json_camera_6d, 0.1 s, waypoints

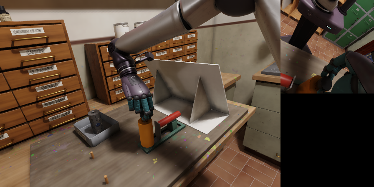R 13 69 469, 12 92 38, 42 30 -86, 24, tips 16 25 124, 24 64 126, 6 64 125, -10 40 65, -22 40 59. Base. Camera 1266, -11 -92 -38
{"arm": {"position": [0.013, 0.069, 0.469], "rotation": [0.900, -0.259, 0.352, 0.421, 0.300, -0.856], "gripper": 0.024, "thumb": [0.016, 0.025, 0.124], "index": [0.024, 0.064, 0.126], "middle": [0.006, 0.064, 0.125], "ring": [-0.010, 0.040, 0.065], "little": [-0.022, 0.040, 0.059]}, "base": [0.000, 0.000, 0.000]}

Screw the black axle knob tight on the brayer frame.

{"arm": {"position": [0.013, 0.069, 0.469], "rotation": [0.901, -0.262, 0.345, 0.416, 0.302, -0.858], "gripper": 0.008, "thumb": [0.016, 0.039, 0.121], "index": [0.023, 0.058, 0.124], "middle": [0.006, 0.062, 0.124], "ring": [-0.010, 0.040, 0.063], "little": [-0.021, 0.039, 0.056]}, "base": [0.000, 0.000, 0.000]}
